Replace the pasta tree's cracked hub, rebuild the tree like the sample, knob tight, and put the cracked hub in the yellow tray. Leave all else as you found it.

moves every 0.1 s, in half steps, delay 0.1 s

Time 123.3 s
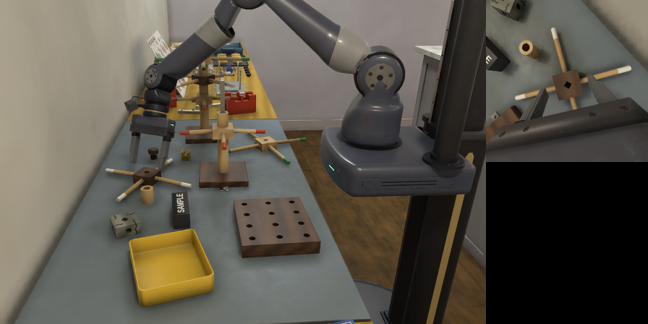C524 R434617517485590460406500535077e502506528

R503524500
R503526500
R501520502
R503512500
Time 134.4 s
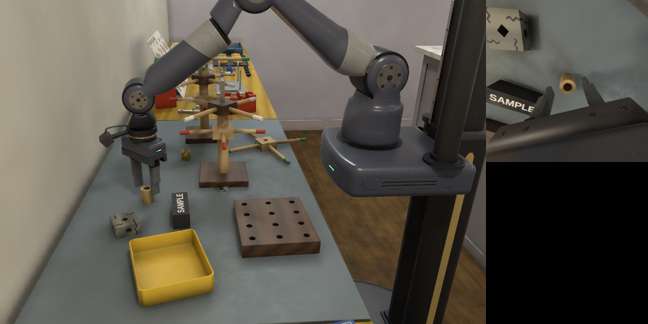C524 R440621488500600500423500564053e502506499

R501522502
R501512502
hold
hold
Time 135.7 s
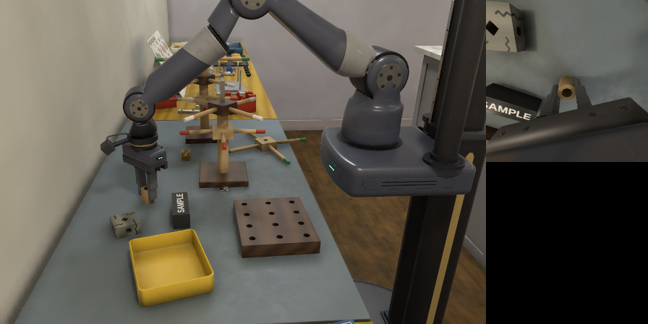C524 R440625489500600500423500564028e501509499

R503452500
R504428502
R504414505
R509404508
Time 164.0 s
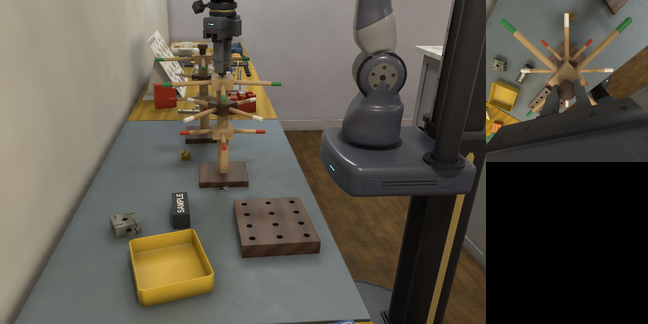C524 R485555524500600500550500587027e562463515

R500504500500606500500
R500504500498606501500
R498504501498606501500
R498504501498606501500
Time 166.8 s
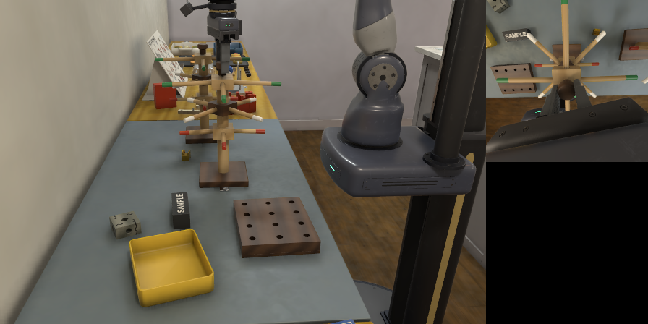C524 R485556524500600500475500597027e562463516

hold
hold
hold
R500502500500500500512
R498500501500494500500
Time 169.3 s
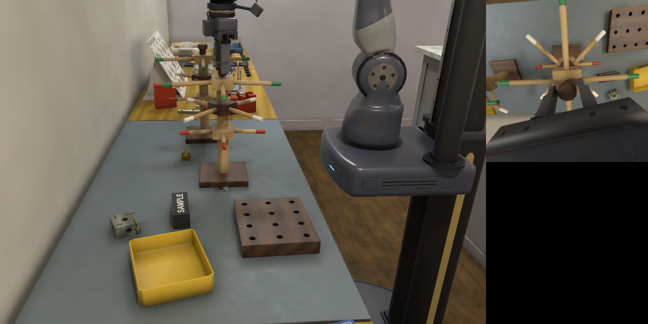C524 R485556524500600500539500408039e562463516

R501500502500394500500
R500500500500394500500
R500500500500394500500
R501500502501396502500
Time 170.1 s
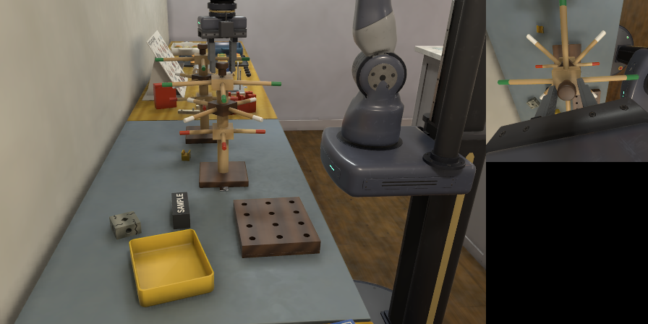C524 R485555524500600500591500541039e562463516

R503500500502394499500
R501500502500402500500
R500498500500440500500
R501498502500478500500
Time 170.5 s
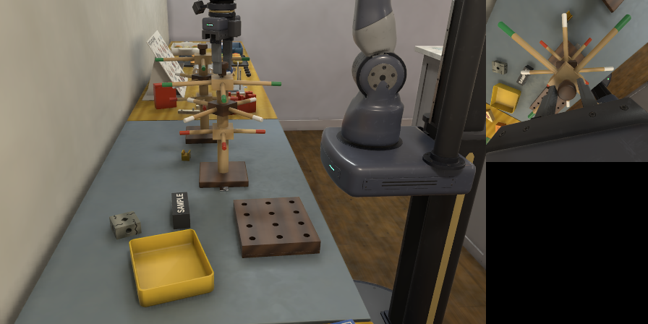C524 R485556524500600500537500593039e562463516

hold
R501500502500500500461
hold
hold
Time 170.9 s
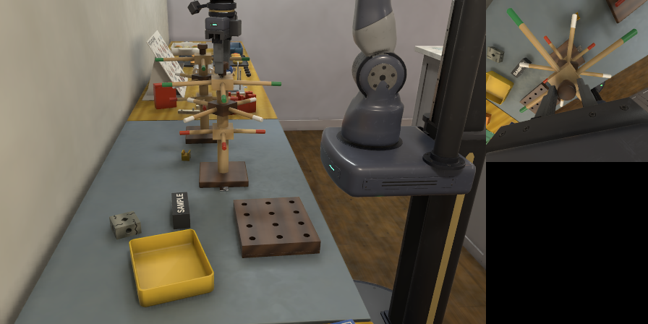C524 R485555525500600500528500596036e562463516

hold
R501500502500508500500
R501500502500544500500
R501500502500584500500
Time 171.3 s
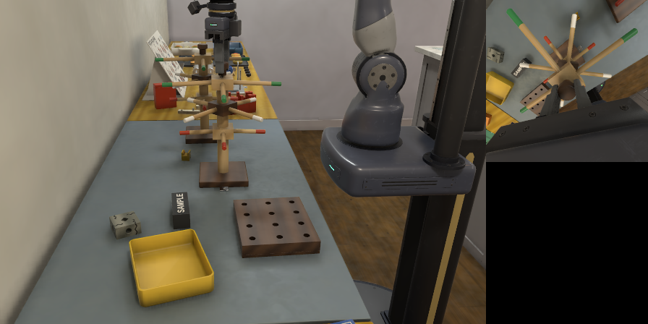C524 R485555524500600500530500595028e562463516

R501500502500602500500
R501500502500604500500
R501500502500606500500
R501500502500606500500
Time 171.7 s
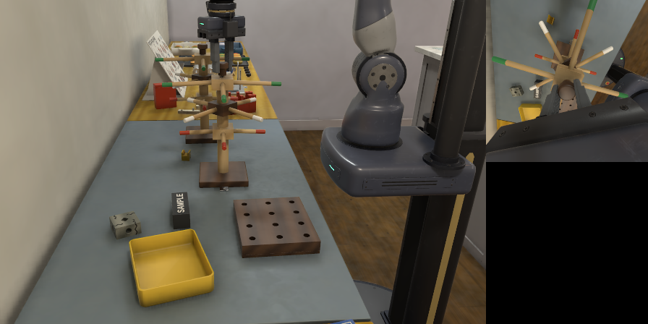C524 R485555524500600500584500554027e562463516

R501500502500604500500
R501500502500604500500
R501500502500606503500
R501500502500606503500
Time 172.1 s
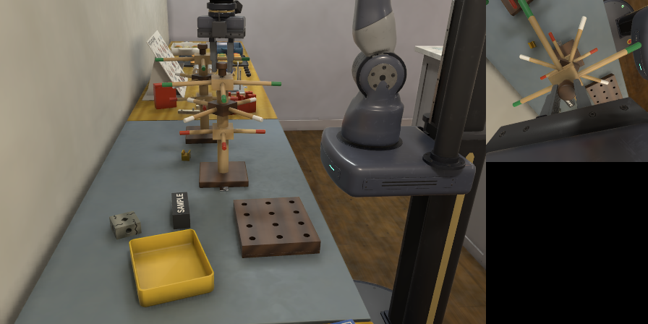C524 R485556524501600500598499479027e561463516

R501500502501606502500
R501500502500604500500
R501500502500604500500
R501500502501606502500
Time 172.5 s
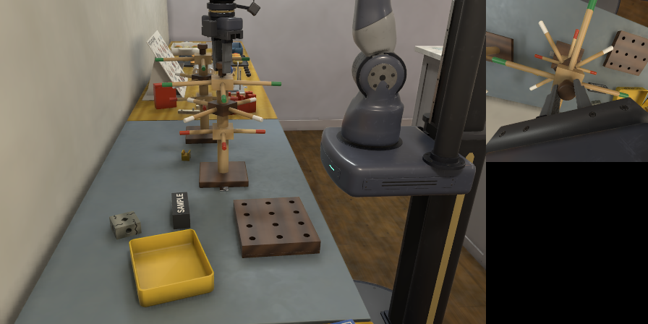C524 R485556524500600500553500415027e561463516

R501500502501606502500
R501500502500606500500
R501500502500604500500
R501500502500606500500
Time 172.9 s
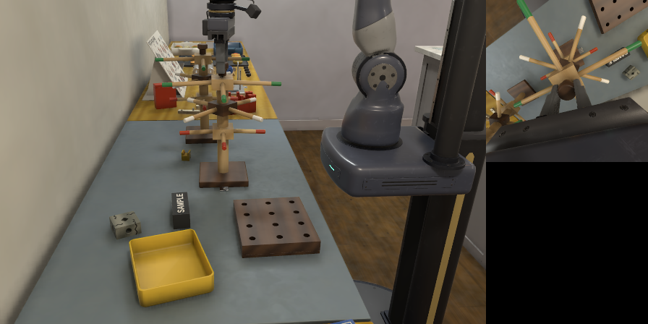C524 R485556524500600500477500403027e561463516

R501500502500606500500
R501500502500606500500
R501500502500604500500
R501500502500606500500
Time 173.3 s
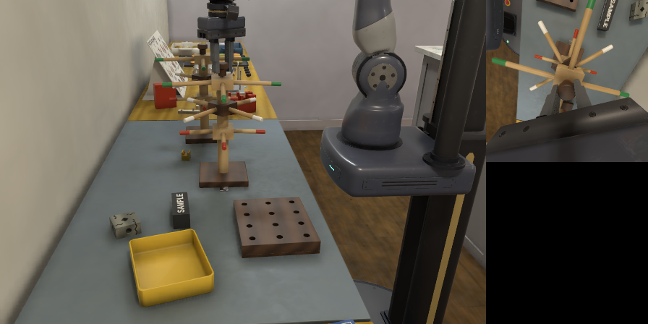C524 R485556524500600500415500448027e561463516

R501500502500606500500
R501500502501604502500
R501500502501606502500
R501500502498606501500
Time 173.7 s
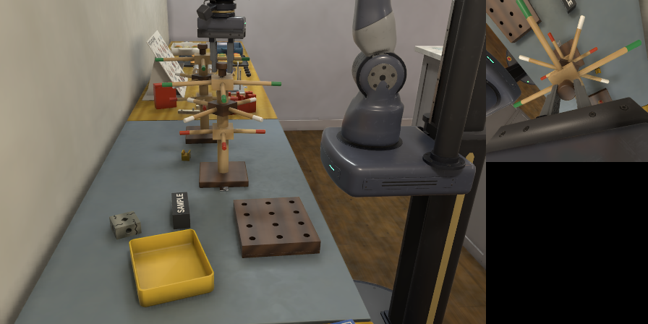C524 R485556524500600500403500524027e562463516

R501500502498604501500
R501500502500606500500
R501500502500608500500
R501500502500598500500
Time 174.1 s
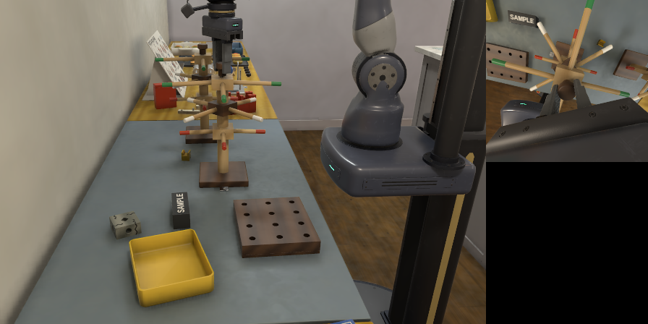C524 R485556524500600500449500586027e561463516

R501500502500560500500
R501500502500522500500
hold
hold
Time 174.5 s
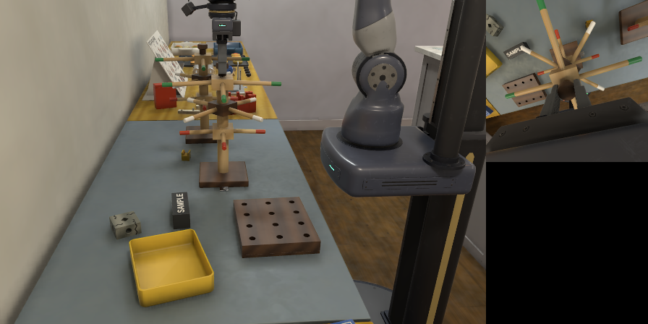C524 R485556524500600500494500600027e562463516

R501500502500500500512
hold
hold
hold
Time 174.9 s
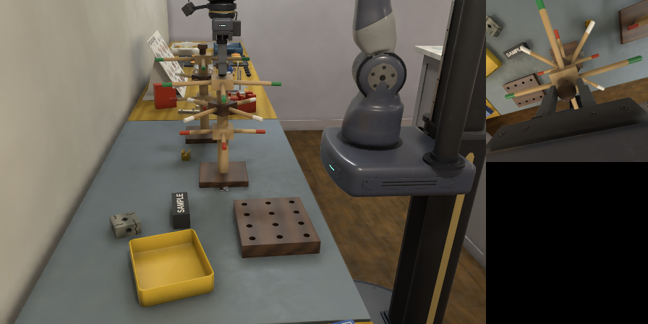C524 R485556525500600500494500600039e562463516

R500498500500492500500
R500498500500456500500
R500500500501416502500
R503500500501398502500
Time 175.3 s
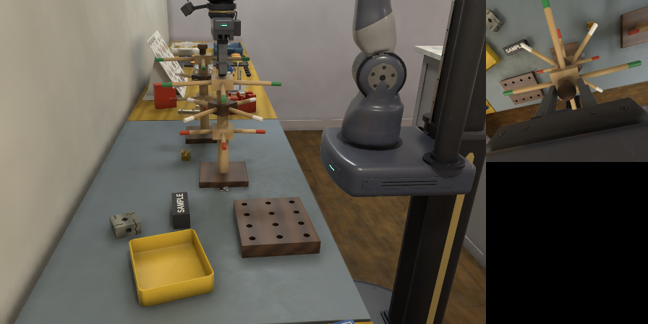C524 R485556524500600500480500598039e561463516

R503498500500394500500
R500498500500394500500
R498500501500396500500
R501500502502394499500
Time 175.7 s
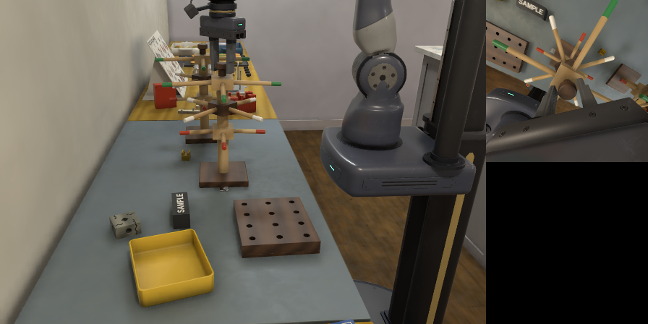C524 R485556524500600500417500556039e562463515

R501500502502394499500
R500500500500394500500
R500500500500396500500
R501498502500394500500
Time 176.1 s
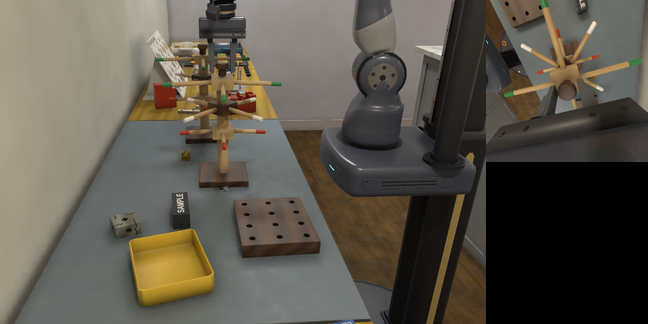C524 R485556524500600500402500481039e562463515

R501498502500396500500
R501500502500394500500
R500500500500394500500
R500500500502396499500
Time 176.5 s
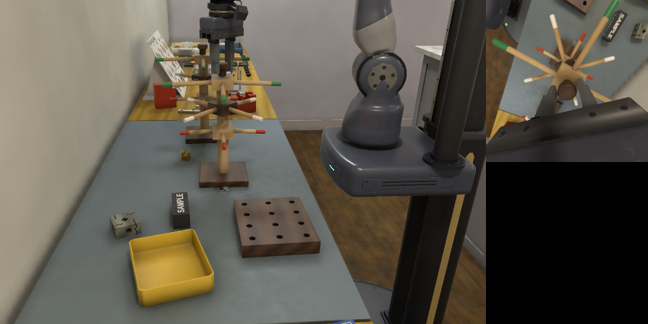C524 R485556524500600500445500416039e562463516

R501500502502396499500
R503500500500394500500
R503498500500394500500
R500498500500394500500
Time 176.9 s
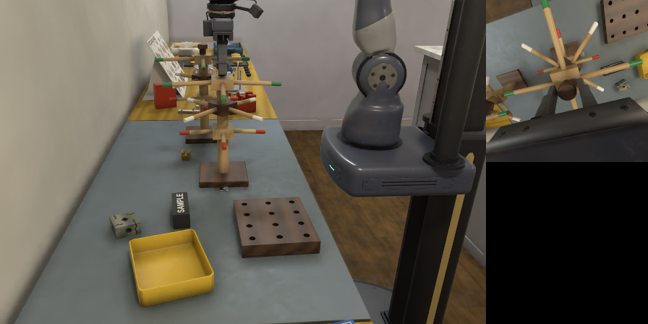C524 R485556524500600500520500402039e562463516

R500500500500396500500
R501500502500394500500
R501498502500394500500
R501498502501396502500
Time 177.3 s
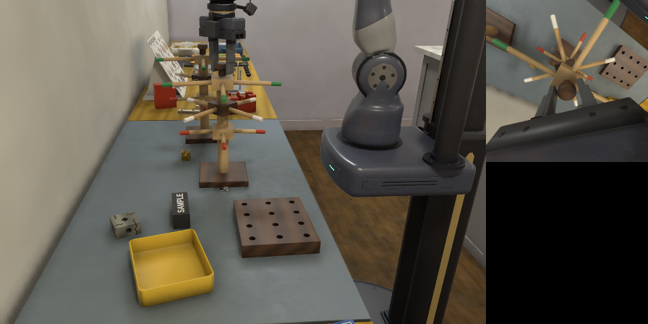C524 R485556524500600500584500446039e562463516

R500500500501394502500
R500500500502394499500
R500500500502396499500
R501500502500396500500
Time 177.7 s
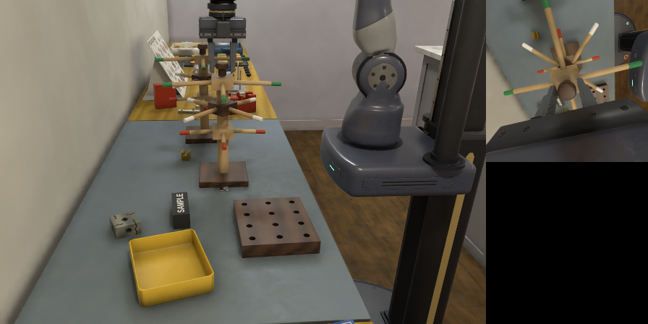C524 R485556524500600500598500522039e562463516

R501498502500396500500
R501498502500396500500
R503500500500402500500
R503500500500438500500
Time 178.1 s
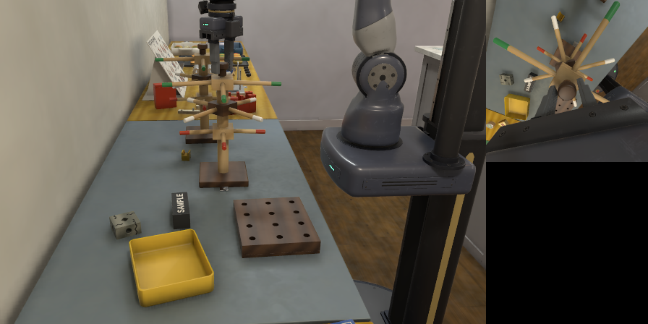C524 R485556524500600500553500585039e562463516

hold
hold
R500500500500500500461
hold
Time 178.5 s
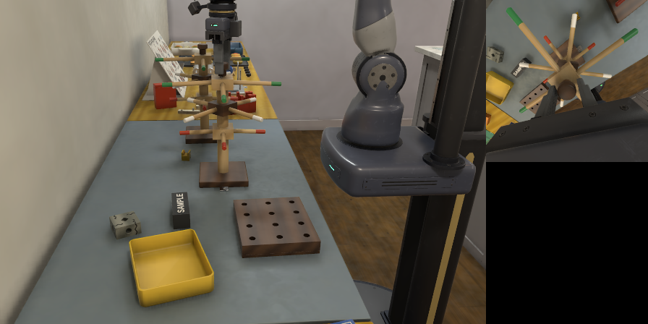C524 R485556524500600500528500596039e562463516

hold
hold
R501500502500508500500
R501500502500544500500
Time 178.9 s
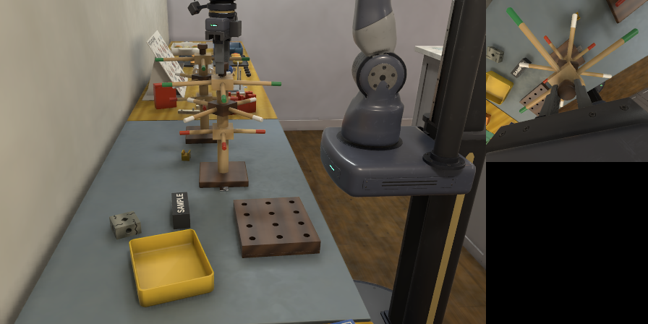C524 R485556524500600500528500596029e562463516

R501500502500584500500
R501500502500602500500
R501500502500606500500
R501500502498606501500
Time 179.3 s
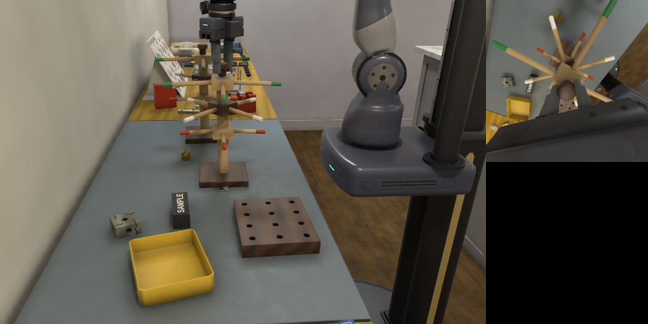C524 R485556524500600500572500570029e562463516

R501500502498606501500
R501500502498604501500
R501500502498604501500
R501500502501606502500
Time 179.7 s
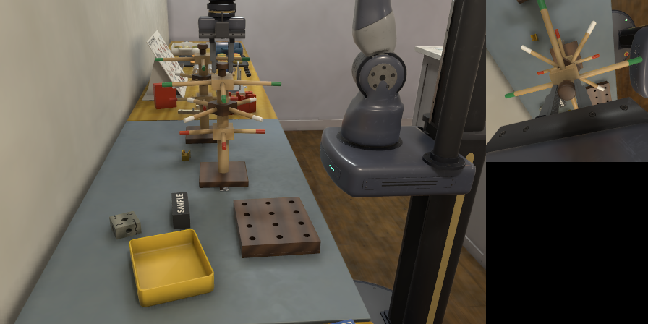C524 R485556524500600500600500498029e561463516

R501500502501606502500
R501500502498606501500
R501500502501606502500
R501500502501606502500
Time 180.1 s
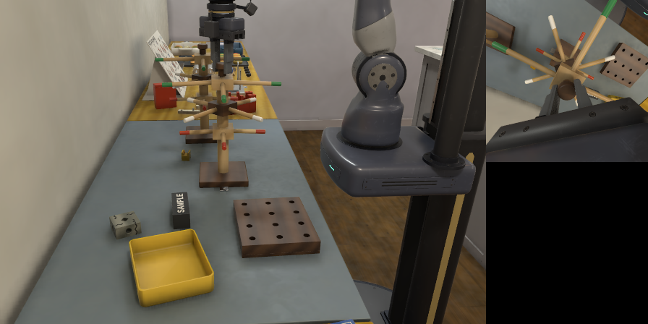C524 R485556524500600500569499427029e561463516

R501500502500606500500
R501500502500604500500
R503500500500604500500
R503500500500606500500
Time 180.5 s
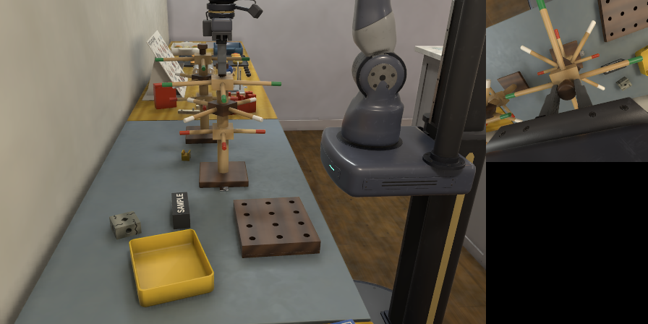C524 R485556524500600500497500400029e561463516

R503500500500606500500
R503500500500606500500
R503500500500604500500
R503500500500606500500
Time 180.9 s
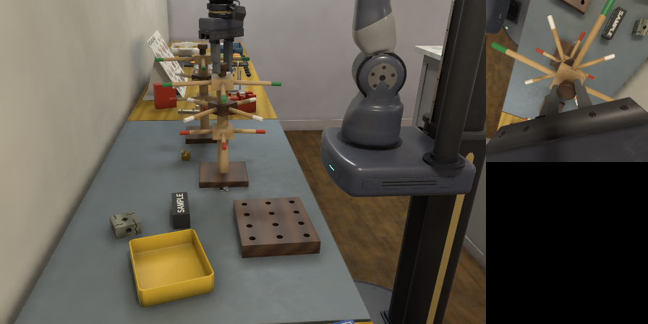C524 R485556524500600500426500432029e561463516

R503500500500606500500
R502500499500604500500
R502500499500606500500
R500500500500606500500
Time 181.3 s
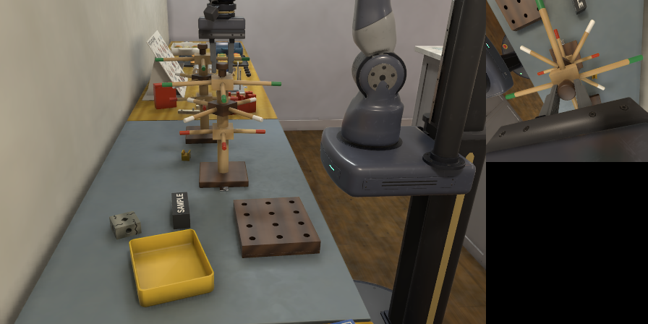C524 R485556525500600500400500505029e561463516

R500500500498604501500
R500500500500604503500
R500500500500606500500
R500500500500606500500
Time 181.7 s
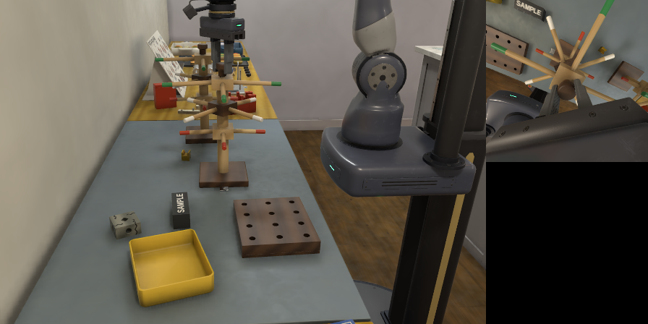C524 R485556524500600500433500574029e561463516

R500500500501598502500
R500500500501562502500
hold
hold
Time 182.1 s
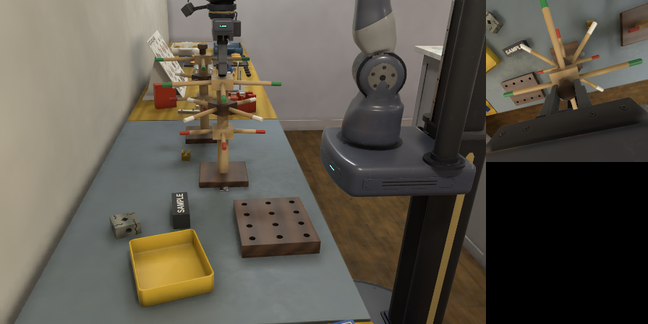C524 R485556524501600500493500600029e561463516

R500500500501500502500
R500500500501500502510
hold
hold
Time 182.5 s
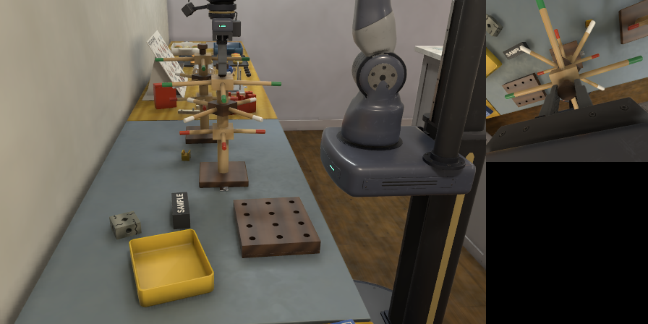C524 R485556524500600500494500600035e561463516

R501498502
R501498502500494500500
R501500502500456500500
R501500502500416500500
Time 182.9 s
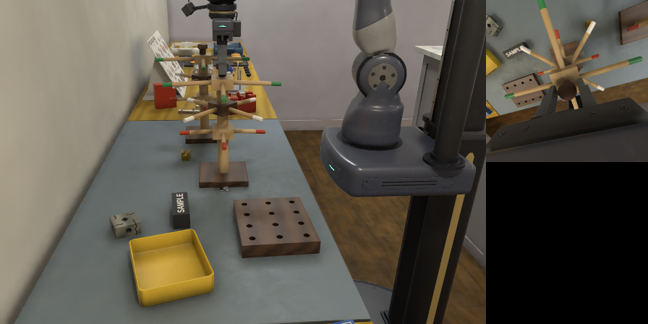C524 R485556524500600500492500600039e562463515

R501500502500398500500
R500498500500394500500
R500498500500396500500
R501500502500396500500
